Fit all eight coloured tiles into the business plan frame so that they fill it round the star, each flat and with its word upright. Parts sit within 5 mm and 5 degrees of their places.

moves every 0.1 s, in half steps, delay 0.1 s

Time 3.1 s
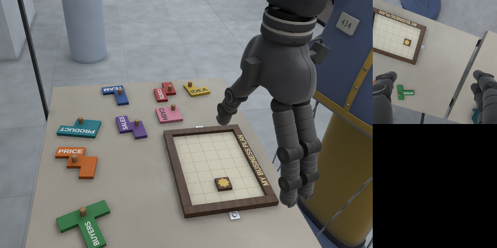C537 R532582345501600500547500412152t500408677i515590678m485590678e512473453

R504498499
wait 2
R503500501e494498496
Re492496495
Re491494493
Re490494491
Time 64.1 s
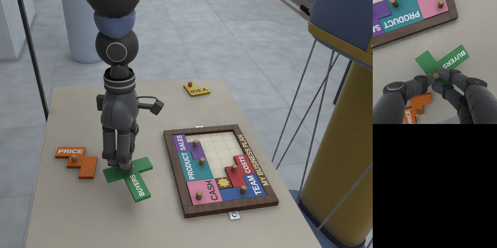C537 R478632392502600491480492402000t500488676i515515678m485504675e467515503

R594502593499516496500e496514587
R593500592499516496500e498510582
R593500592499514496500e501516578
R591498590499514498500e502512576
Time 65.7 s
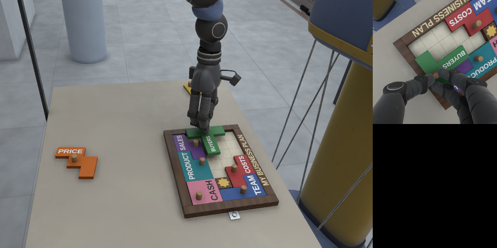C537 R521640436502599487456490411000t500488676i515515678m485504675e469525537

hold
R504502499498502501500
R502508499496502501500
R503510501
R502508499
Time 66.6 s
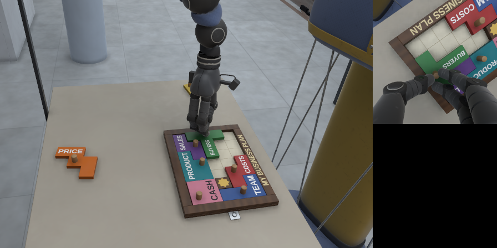C537 R521643436502599486456488411000t500488676i515515678m485504675e470528539

hold
Rt500506498i500488496
hold
hold
R502498499
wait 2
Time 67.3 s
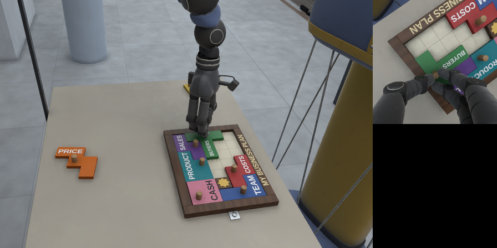C537 R520644436502599485455488411000t500488676i515515679m485504675e470529540

hold
R500498500500496500500t500504499i500493497
R500498500500492500500t500501500i500499500
Rt500499500i500501500m500501500
R501496502t500497500i500502500m500503500
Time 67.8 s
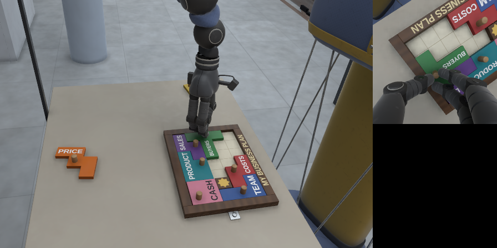C537 R520644436503599485459488410000t500487676i515516679m485504675e470529540

R501484502500504500500t500496499i500503499m500505500
R502466506500508500500t500494500i500505499m500510501
R500446530503506501500t500492500i500507499m500513502
R495438562503500501500i500504500m500512503
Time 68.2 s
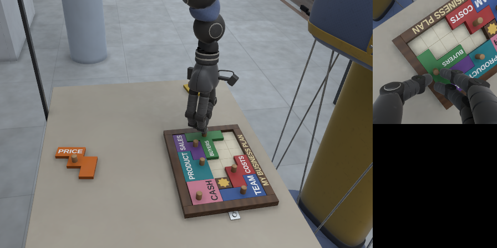C537 R520640438502599485456488411011t500482676i515520678m485511676e470527542

R489456593504496501500i500501500m500508502e524462602
R486478614504496501500t500498500m500505501e537474625
R485494623507498502500e544488633
R485498623507498502500e554492636
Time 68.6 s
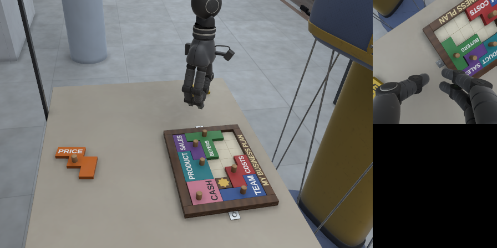C537 R517632458502599488457490410022t500477676i515523678m485521678e474519561

R485498623507496502500e563492639
R484498621507496502500e572492638
R486502620506496500500e582496636
R487504616504496501500e586496624
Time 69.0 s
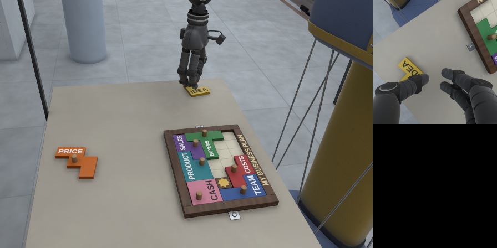C537 R513632488501600492460493409023t500477676i515523678m485522678e492517596

R491518597505498502500e576504598
R492528571505498502500e556510567
R495528540
R498528518
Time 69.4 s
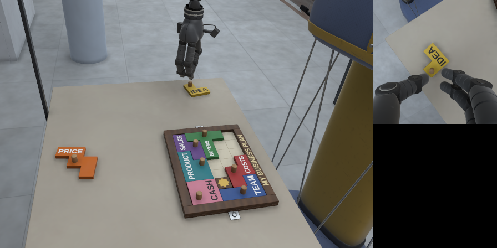C537 R511638504500600494462495408023t500477676i515522678m485522678e504518610

R499512504
R503502501
hold
hold
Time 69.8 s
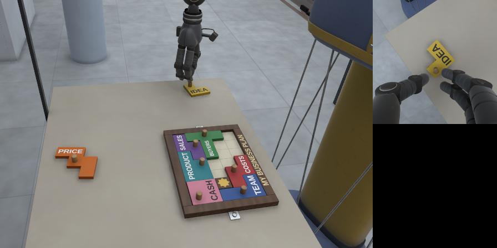C537 R511640505500600494462495408023t500477676i515522678m485522678e505519611

hold
hold
R501498496
hold
hold
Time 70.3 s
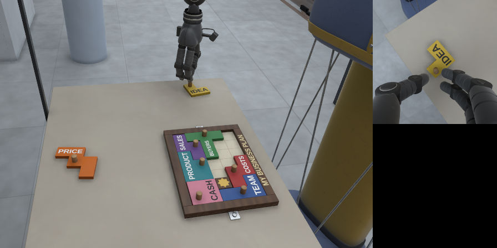C537 R510640505500600494462495408023t500477676i515522678m485522678e504519611

hold
R503508497t500504500i500495500m500495500e504510505
R505518496e502516499
R503522497t500504500i500495500
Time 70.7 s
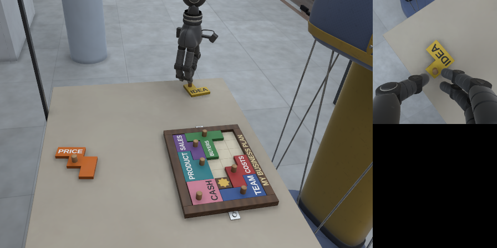C537 R511642504500600495462495408017t500479676i515519678m485519678e503521610

R503518497t500504500i500495500m500495500
R504514499t500504500i500495500m500495500
R504506499t500504500i500495500m500495500
Rt500504500i500495500m500495500
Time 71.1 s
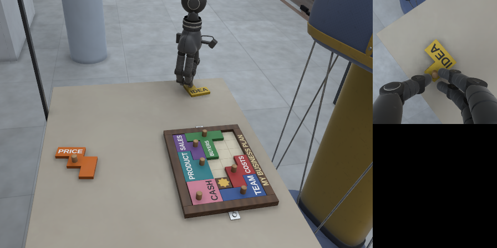C537 R511645504500600495462495408009t500483676i515515678m485514678e503522609

Rt500499500i500500499m500495500
Ri500500499m500495500
Rt500502499i500497499m500499499
Rt500506498i500494499m500498499
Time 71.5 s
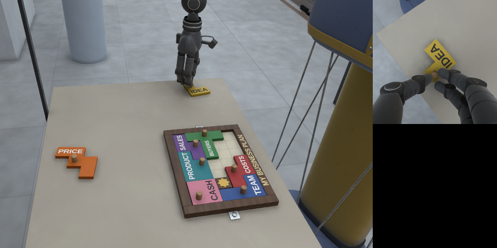C537 R511645504500600494462495408006t500483676i515514678m485509678e503522609

Rt500510497i500491498m500496498
Rt500510497i500491497m500495498
hold
Ri500489496
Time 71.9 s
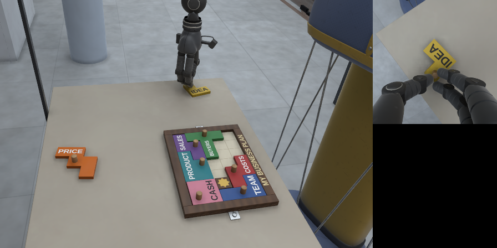C537 R511645504500600494462495408001t500486676i515514679m485505676e503522609

hold
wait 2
R503498501
hold
R504498501
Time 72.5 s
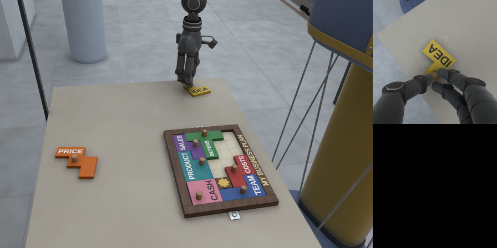C537 R511646504500600494462495408000t500486676i515514679m485504676e503522610

hold
hold
hold
R504482499
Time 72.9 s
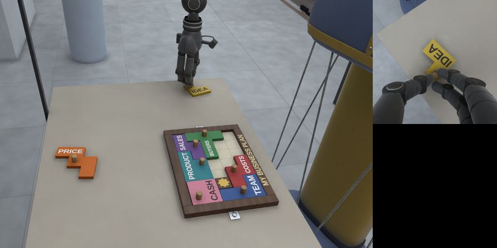C537 R511646504500600494462495408000t500486676i515514679m485504676e503522610

R504464492502498499500
R509442471500488500500
R515430443499476498500
R524446415499462498500e438482423
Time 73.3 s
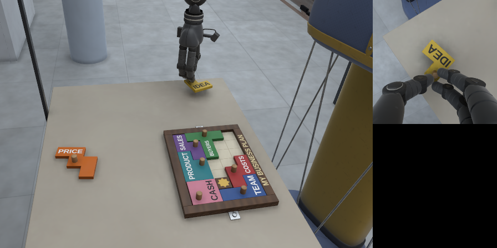C537 R512635499501600494470495405000t500487676i515514679m485504676e499519605

R529474393499452498500e420492387
R531492382499446498500e417504373
R533496379497446499500e426504367
R534498383497446499500
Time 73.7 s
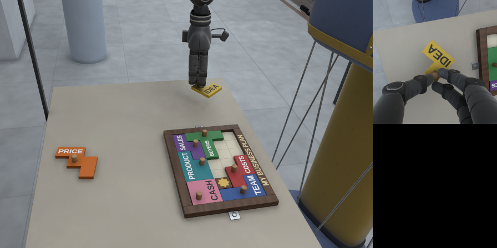C537 R518632475504600494507494400000t500487676i515514679m485504675e481519577

R535498385499446496500
R534498383499446496500e454504362
R533498381499446496500
R532496384499448496500
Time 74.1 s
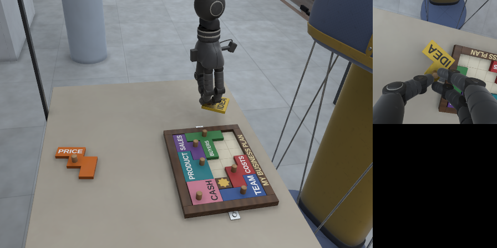C537 R525632451509600497545493411000t500487676i515514679m485504675e470519545

R532498388497450497500t500507497i500488495e482500370
R528510402497456499500e488478379
R524520419497464499500e495480393
R515528448499476498500e499500434
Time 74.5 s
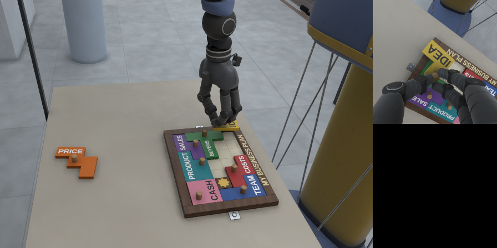C537 R530635430511599499571492430000t500487676i515514679m485504675e467516517

R509528473499486498500e502520470
R505520490e501520496
R503510497
hold
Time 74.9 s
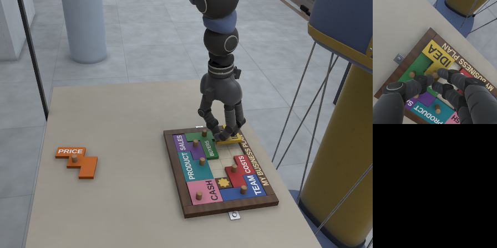C537 R531640426512599500575491435000t500487676i515514679m485504675e467519512

hold
hold
R502500499498500501500
R500504500
R501508502497500499500
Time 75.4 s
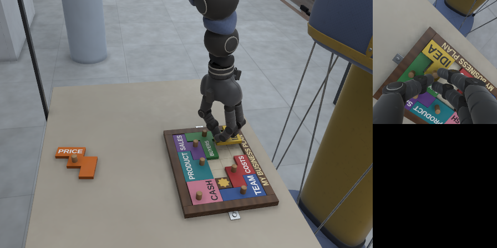C537 R531640426512599499575491435000t500487676i515514679m485504675e467519512

R503510501
R502510499
R504510499
R504508501
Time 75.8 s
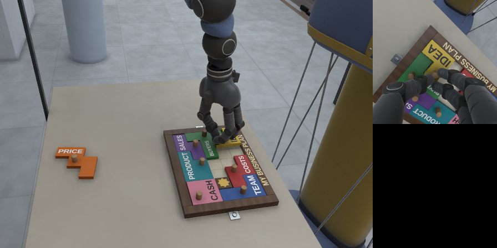C537 R531642426512599498575489435000t500487676i515514679m485504675e467522514

R506506504
R506504504
Rt500506498i500487495
hold
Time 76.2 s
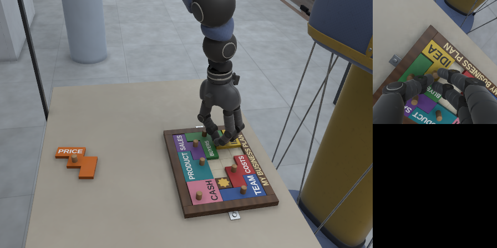C537 R532644426512599498575489435000t500487676i515514679m485504675e467523514

hold
R502498499
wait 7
R504498499500496500500t500504498i500490496
R504498501500492500500t500501500i500497499
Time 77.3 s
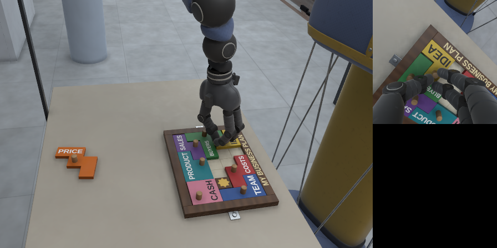C537 R531644426512599498575489435000t500487676i515514679m485504675e467523514

Rt500499500i500501500m500501500
R504498501501496502500t500498500i500502500m500503500
Rt500497500i500503500m500504500
R502498499500500500500t500496500i500504500m500506501
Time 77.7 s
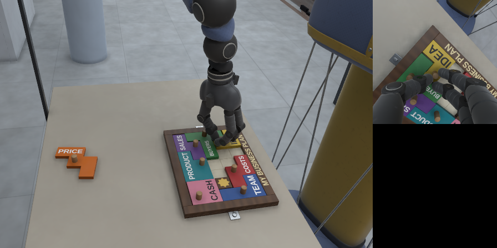C537 R532644427512599499578490438004t500484677i515516679m485505675e467523513

Rt500490500i500507500m500513502
R502498499t500493500i500505499m500513502
Rt500496500m500511501
Rm500506501
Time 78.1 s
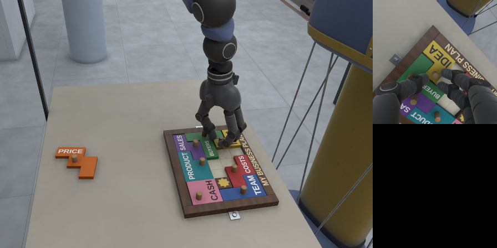C537 R532644427512599498578489438021t500476677i515522678m485519677e467523513

R502490499
R502474499
R485454495501502502500
R457440488501506502500
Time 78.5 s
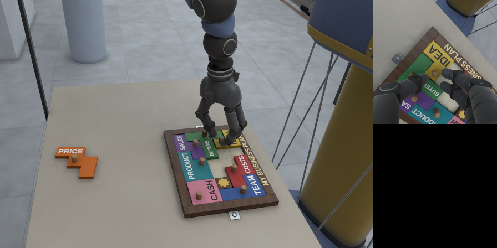C537 R530639426512599498578490438023t500476677i515522678m485521678e467520514

R424446479501510502500
R397468474501514502500e499468532
R379488472501516502500e500478528
R376494471501516502500e502488516
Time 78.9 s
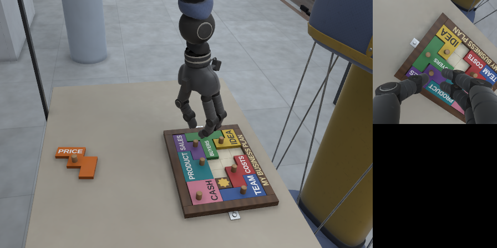C537 R510632421511599498572491431023t500476677i515522678m485521678e467512520

R378498470501516504500e500496506
R378498470500516506500e500496500
R378496470500516506500e499492492
R378494470499516504500e500494487
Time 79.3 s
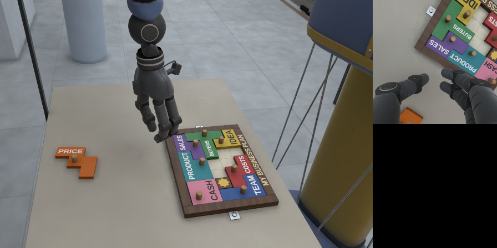C537 R483632415509600497563492423023t500476677i515522678m485521678e467510519

R378498470499516504500e501502478
R378500470502516506500e498504471
R379494467500516506500e501500461
R382500469500516506500e501502455
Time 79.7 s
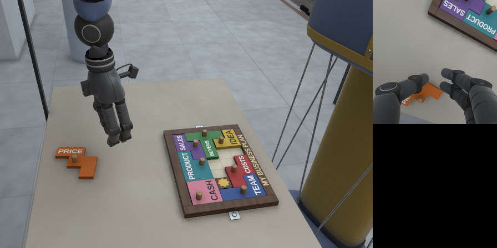C537 R460632410507600497555494417023t500476677i515522678m485521678e467510515

R395514475501514504500
R418522479501512504500
R448536487
R474530493499504504500
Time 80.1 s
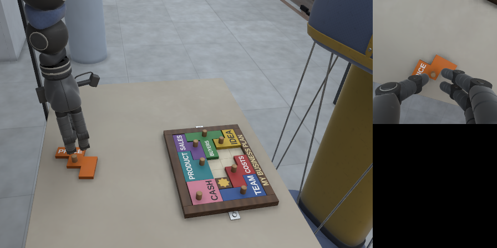C537 R439636405506600497547495412023t500476677i515522678m485521678e467512505

R492520496
hold
R504498499
hold
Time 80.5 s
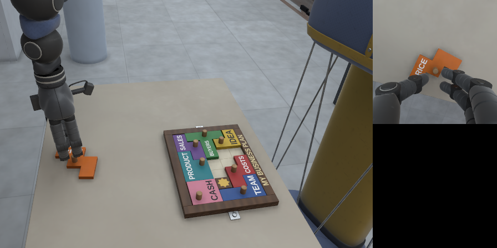C537 R436639404504600497546495411023t500476677i515522678m485521678e467515503

hold
R504510499t500505500i500495500m500495500
R506520498
R506524500t500505500i500495500m500495500
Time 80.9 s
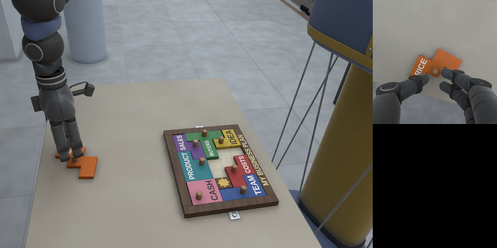C537 R437642404504600497546495411017t500480677i515519678m485518678e467517503

R504520499t500505500i500495500m500495500
R504514499t500505500i500495500m500495500
R504506499t500505500i500495500m500495500
Rt500505500i500499500m500495500
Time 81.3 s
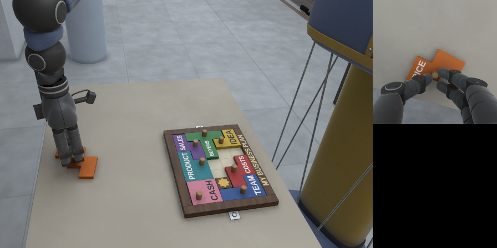C537 R437645404504600497546495411007t500485677i515515678m485513678e468519502

Rt500499500m500495500
Rm500495500
Rt500504498i500495498m500499499
Rt500509497i500493498m500497498
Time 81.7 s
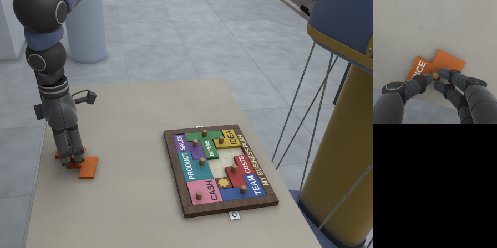C537 R437646404504600497546495411005t500484677i515515678m485508678e468519502

Ri500493498
hold
Ri500492497
Ri500491497
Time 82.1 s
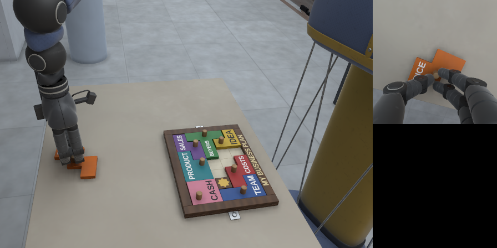C537 R437646404504600497546495411001t500487676i515515679m485506676e468519502

hold
R502494499
R504482501t500507497m500499499
R509464501500498500500i500491497
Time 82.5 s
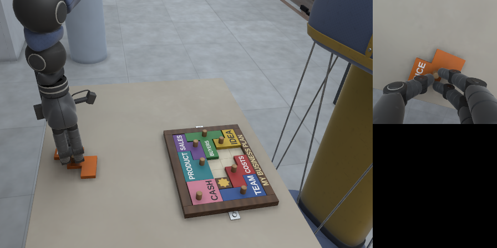C537 R437645404504600497546495411001t500487676i515515679m485506676e468519502

R530440502500488500500i500490496m500499499
R558428502500474500500m500499500e500452513
R587444500502460499500t500507497i500489496e500454511
R611472500501450497500t500508497m500499500e500472506
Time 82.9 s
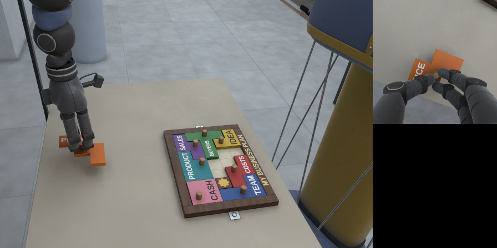C537 R447632404504600497561495421000t500488676i515515679m485505676e467508506

R623498504503444497500e501492497
R622494502501442497500e501486496
R625498503501442497500e502488487
R627500503503444497500e501492480
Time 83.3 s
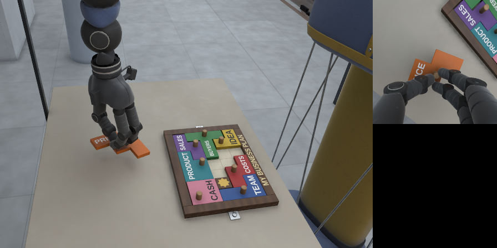C537 R470632405505600500585495447000t500488676i515515679m485505676e467506507

R627500503503444497500e504494469
R625498503503444497500e504494464
R622496502503444497500e503492463
R625498503503442497500e506494453
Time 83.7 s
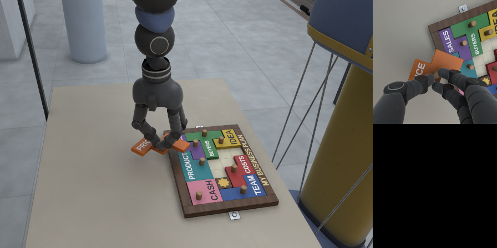C537 R499632407506600504599495490000t500488676i515515679m485505676e468503499

R622500502503444497500e508496446
R620498503503446497500e512496438
R614500503503450497500t500507497i500488495e512500438
R601506503502454499500e515508437
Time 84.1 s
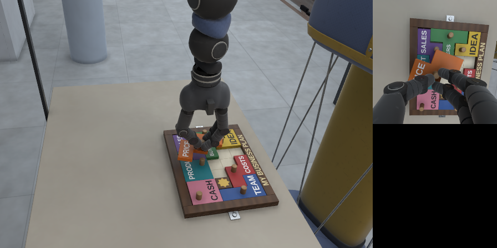C537 R524632407504600508595494530000t500488676i515515679m485505676e471502485

R579518501502464499500e514514444
R560526501502474499500
R536526500501484497500
R520524501501492497500
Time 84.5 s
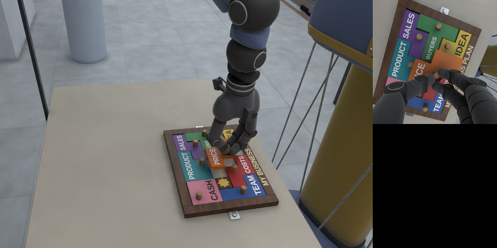C537 R536637408503600509587493549000t500488676i515515679m485505676e473505475

R509516501
R504506499
hold
hold
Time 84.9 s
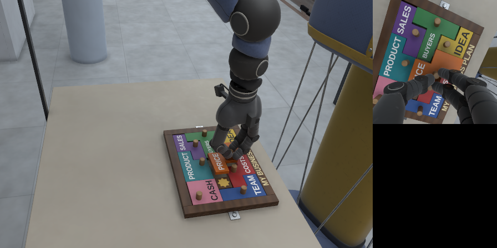C537 R537640408503599510586492550000t500488676i515515679m485505676e473507474

hold
R502498499
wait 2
R502500499502500499500
R502504499505502496500
R502508499507502495500
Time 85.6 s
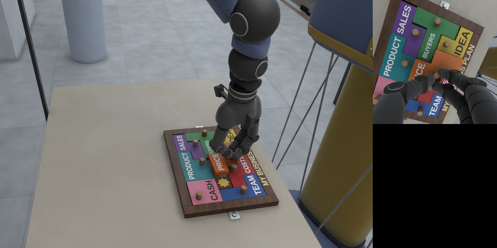C537 R537640408505599511587490549000t500488676i515515679m485505676e473508474

R502510499
R502510499
R502510499
R502508499
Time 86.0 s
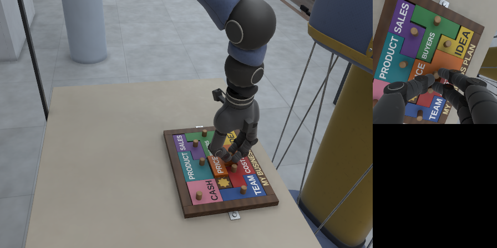C537 R537643408506599513587488549000t500488676i515515679m485505676e473510473

R502508499
hold
R504502499
hold
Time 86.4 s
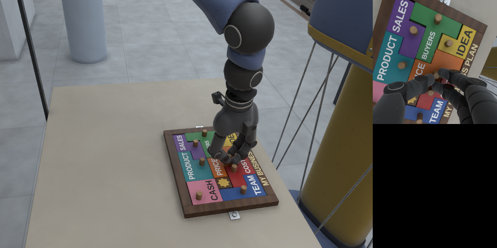C537 R537644408506599513587488549000t500488676i515515679m485505676e474511473

hold
R504498501500496500500t500505498i500489496
R504498501500492500500t500502499i500495498
Rt500499500i500501500m500501500
Rt500498500i500502500m500502500
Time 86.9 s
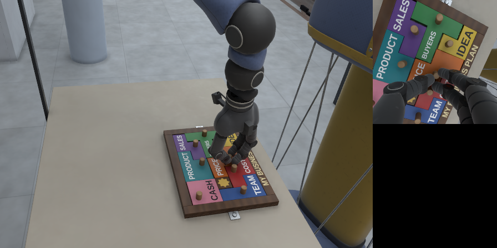C537 R537644408505599513585488552000t500487676i515516679m485504676e474511473

Rt500497500i500503500m500504500
Rt500496500i500504500m500505500
Rt500491500i500508499m500513501
Ri500505499m500513502
